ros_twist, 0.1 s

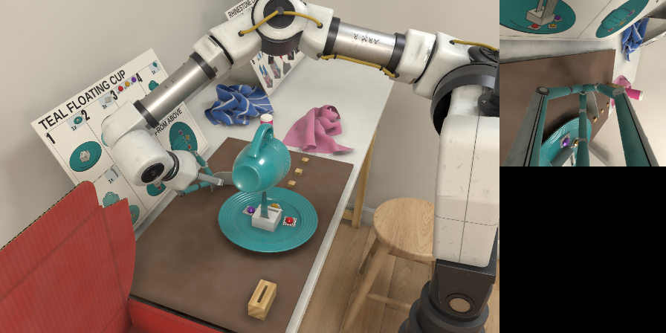R 570 -66 38, -3 -76 -65, -51 -55 67, 0, tips 0 -6 199, 4 2 199, -7 5 200. Base. Camera 106 698 689, 35 -74 -57, -90 -43 0

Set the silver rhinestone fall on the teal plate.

twist: {linear: {x: 0.000, y: 0.000, z: 0.000}, angular: {x: 0.00, y: 0.00, z: 0.00}}
gripper: {position: 0.010}
thumb: {thumb_x: 0.000, thumb_y: -0.060, thumb_z: 0.018}
index: {index_x: 0.072, index_y: 0.042, index_z: 0.018}
middle: {middle_x: -0.070, middle_y: 0.032, middle_z: 0.020}
cmd_vel: {linear: {x: 0.000, y: 0.000}, angular: {z: 0.00}}
